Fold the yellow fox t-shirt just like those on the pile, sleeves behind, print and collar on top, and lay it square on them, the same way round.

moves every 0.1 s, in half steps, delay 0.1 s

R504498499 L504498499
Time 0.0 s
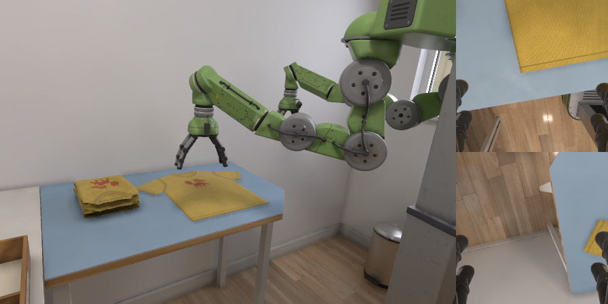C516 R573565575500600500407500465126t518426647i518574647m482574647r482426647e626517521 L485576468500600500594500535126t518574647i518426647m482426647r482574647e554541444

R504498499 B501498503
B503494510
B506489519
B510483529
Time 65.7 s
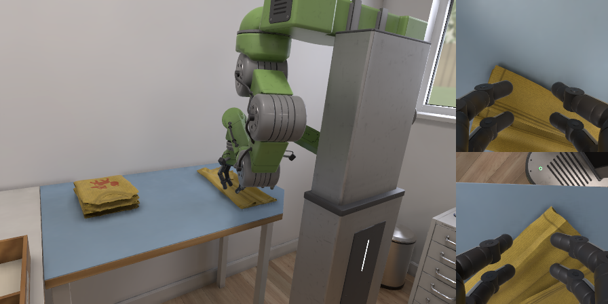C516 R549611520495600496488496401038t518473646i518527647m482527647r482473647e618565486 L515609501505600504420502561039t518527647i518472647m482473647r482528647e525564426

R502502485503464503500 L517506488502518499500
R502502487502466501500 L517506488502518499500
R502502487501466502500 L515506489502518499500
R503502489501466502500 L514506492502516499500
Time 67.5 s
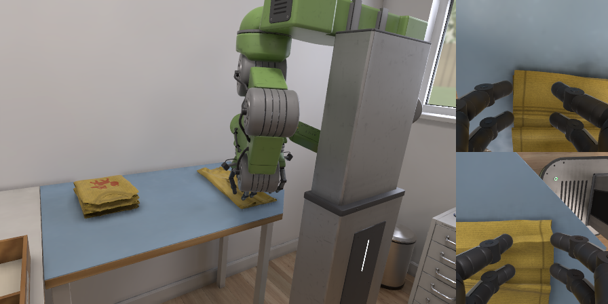C516 R550613514494600496554500416038t518473646i518527647m482527647r482473647e623563485 L523613497507600504446500584039t518527647i518472647m482473647r482528647e524564419

R498530501504502493500 L501530510496500507500
R498522499 L502522506497500505500
R499514498502500499500 L502512501
R502510499 L502508499
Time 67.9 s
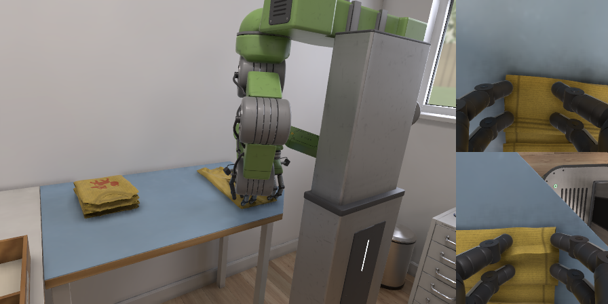C516 R550619514499600499554499416038t518473646i518527647m482527647r482473647e621564486 L523619499502600501446500584039t518527647i518472647m482473647r482528647e523568422

R502508499 L500508500
R500508500 L500510500
R500508500 L499510498
Li500501500
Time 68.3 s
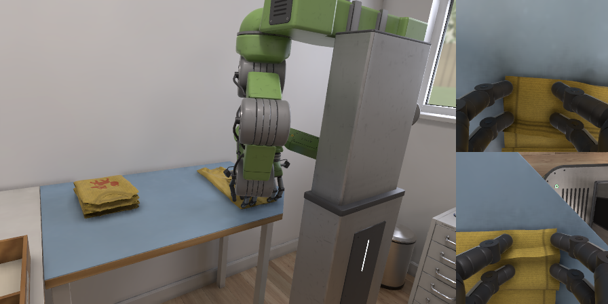C516 R550621514499600499554500416038t518473646i518527647m482527646r482473647e621565486 L523621499502600501446500584039t518527647i518472646m482473647r482528647e523569422

R502506499
Lr500499500
Rm500501501
Rt500502500i500497500m500498500r500502500 Lt500497500i500502500m500502500r500497500
Rt500506499i500491498m500492498r500509498 Lt500496500i500504500m500504500r500495500
Rt500519494i500472490m500473490r500528490 Lt500496500
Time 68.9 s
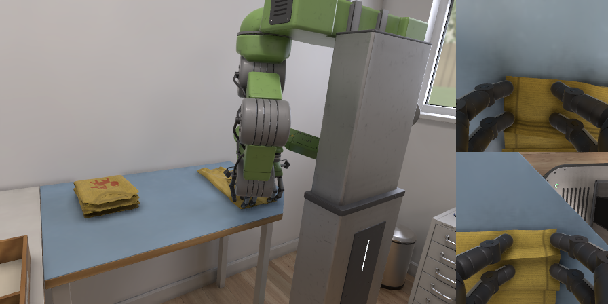C516 R550621514498600499554500416036t518474646i518526646m482526646r482474646e622565486 L523621499502600501446500584036t518526647i518473646m482474646r482526647e523569422

Rt500530486i500458478m500458479r500542478 Lt500499500i500501500m500501500r500499500
Rt500525488i500466481m500466482r500535481 Lt500487496i500517495m500518494r500482494
Rt500513495i500484493m500480492r500520491 Lt500477490i500531487m500531486r500469486
Rt500508498i500490497m500487496r500514496 Lt500474487i500536482m500536481r500464481
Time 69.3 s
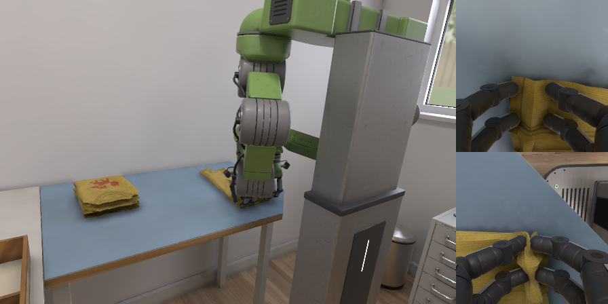C516 R550622514499600499554500416000t518489642i518506640m482509641r482491641e622565486 L523622499502600501446500584016t518516644i518484644m482485643r482515644e523569422

Ri500490497 Lt500479490i500528485m500529484r500471484
Rt500507498i500492497m500489496r500511496 L500500500t500485494i500520491m500523489r500477489
Rt500516493i500480490m500477488r500523488 Lt500478488i500529482m500532480r500468480
Rt500522488i500472483m500468481r500531481 Lt500476486i500532479m500535477r500465477
Rt500526484i500467477m500464475r500536475 Lt500475485i500534477m500536476r500464475
Rt500527483i500466475m500463474r500537474 Lr500463475
R500504500i500466475m500463474r500538474e500510500 L500502500m500537475
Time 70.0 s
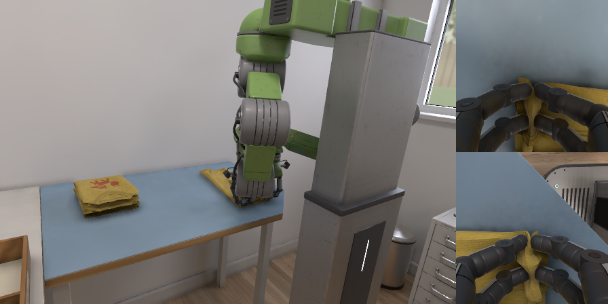C516 R550622514499600499554500416000t518490644i518506642m482509643r482491643e622565486 L523622498502600501446500584000t518508643i518492642m482491642r482509642e523569422

Rt500527483 Lt500474484i500535476r500463474
Lm500537474
L500504500r500462474
Ri500465475
hold
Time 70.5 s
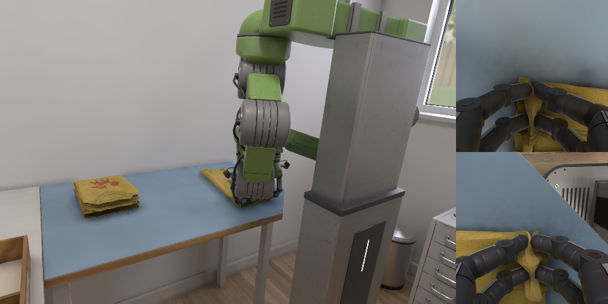C516 R550622514499600499554500416000t518490644i518506642m482509643r482491643e621566486 L523622499502600501446500584000t518508643i518492642m482491643r482509643e523570422

Lr500462473
R500496500 L500496500m500538474
R501482502502500501500 L498482501501500502500
R499470502r500538473e500496500 L497470503502500501500m500538473
R497464505502500501500m500462473e494500502 L497462505502500501500
R494460508502500501500e490504503 L496460507503500503500
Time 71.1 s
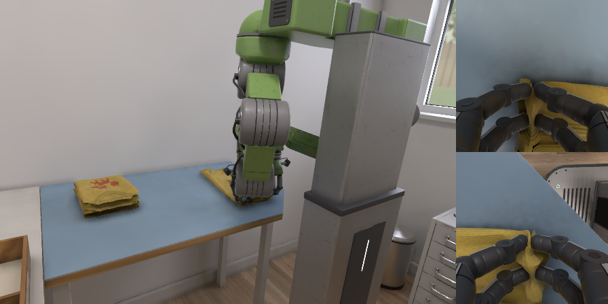C516 R550618514498600500554501416000t518490644i518506642m482509643r482492643e622565486 L523618499501600502446499584000t518508643i518492642m482491643r482509643e523569422

R495460510502500501500e487504504 L495460512e500494513
R492460515502500501500t500528483e483498505 L493460517502500501500
R489460520502500501500e481492506 L489460520502500501500
R487458525502500501500 L486458523502500501500t500473483
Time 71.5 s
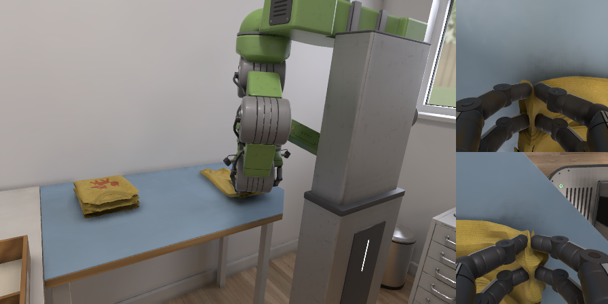C516 R548610517496600502554504416000t518490644i518506642m482509643r482492643e619566487 L522610501500600504446496584000t518508643i518492642m482491643r482509643e523566425

R485460527 L485460526502500501500
R484460530 L482460531
R481460533502500501500e481490508 L479460536i500536475r500461472e501488544
R479462540e462492518 L479462540502500499500e498496549
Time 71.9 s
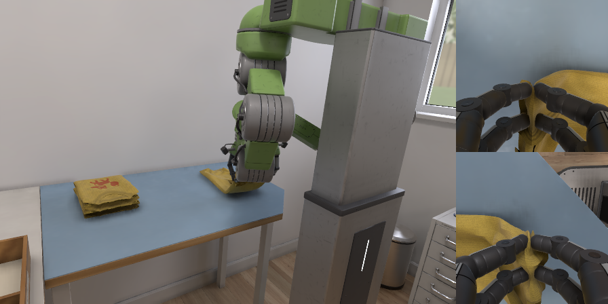C516 R545601523496600503554505416000t518490644i518506642m482509643r482492643e613562489 L518601507499600505446495584000t518508643i518492642m482492643r482509644e523562431

R475464543500500500500 L477466542
R475468547498500501500 L473468548500500500500
R473472550498500501500e451486532 L471470551499500498500e491486561
R472474552498500499500e448488537 L470472553499500498500e494500535
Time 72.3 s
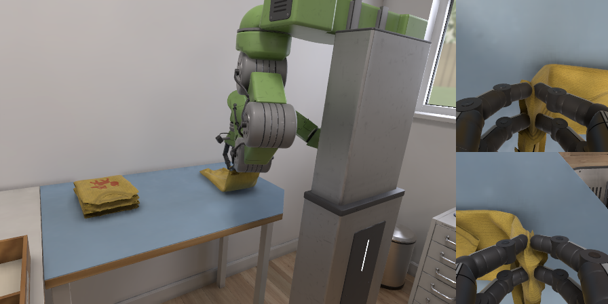C516 R540593532495600503554505416000t518490644i518506642m482509643r482492643e604559493 L513593517500600506445495584000t518508643i518492642m482491643r482509644e522559442

R471476555498500499500 L468478554498500499500
R469480555496500499500 L467482556495500497500
R469486557496500499500 L469486557496500495500
R469490557496500499500 L469490557496500495500
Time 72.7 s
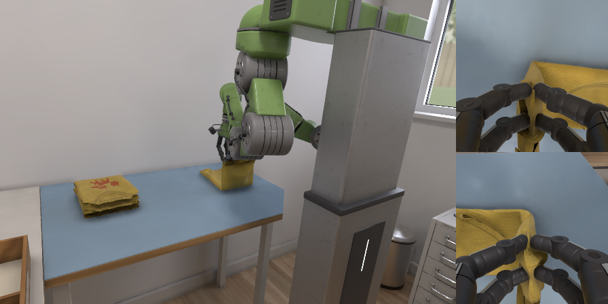C516 R533589544496600499554502416000t518491644i518506642m482509643r482492643e593554502 L506589529502600503445499584000t518508643i518492642m482491643r482509644e519554457

R467494558495500497500 L467494558496500495500
R467500558493500498500 L467498558496500495500
R469504555493500498500 L467504558496500495500
R471510555495500497500 L469510555496500495500m500538472
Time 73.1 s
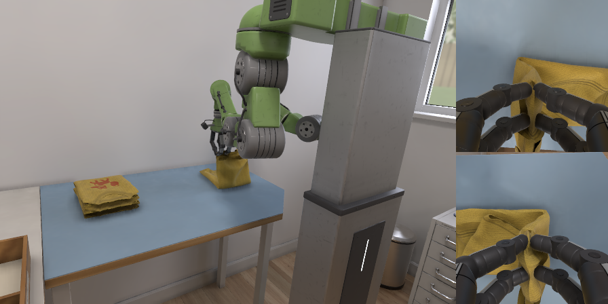C516 R526587557499600494554496416000t518491644i518506642m482509643r482492643e582549513 L499588542506600499446505584000t518508643i518492642m482491643r482509644e514549472

R472514552495500497500 L470514551497500497500
R473518550493500498500 L473518548497500497500
R474522546494500500500 L475522547494502495500
R477526542496500499500 L477526542494500495500
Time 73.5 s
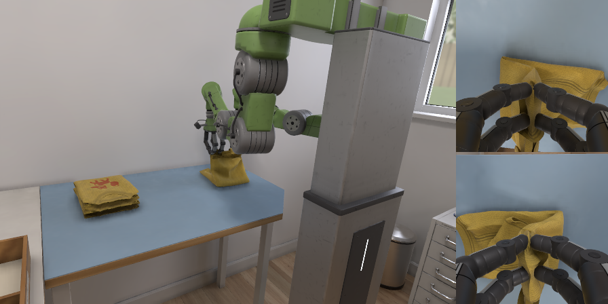C516 R519590569502599488554489417000t518491644i518506642m482509643r482492643e572547524 L492591553510599494446511584000t518508643i518492642m482491644r482509643e508547485

R479528540495500497500 L479528540497500497500
R479532536496500499500 L479532536499500496500
R482534531498500499500m500461472 L482534531499500496500
R487536525498500499500 L487536525499500496500
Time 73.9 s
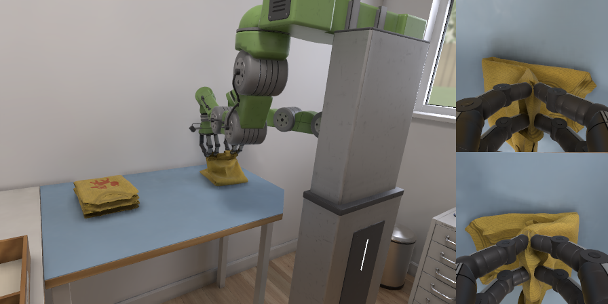C516 R514597578504598483554483417000t518491644i518506642m482509643r482492643e565546534 L487597563514598489447517583000t518508643i518492642m482491644r482508643e503545497

R487536521498500501500i500464474 L488536522499500498500
R489538518498500501500 L489538518500500500500
R492540515 L492538515500500500500
R495540510500500500500e494510508 L495538512499500498500e490480522
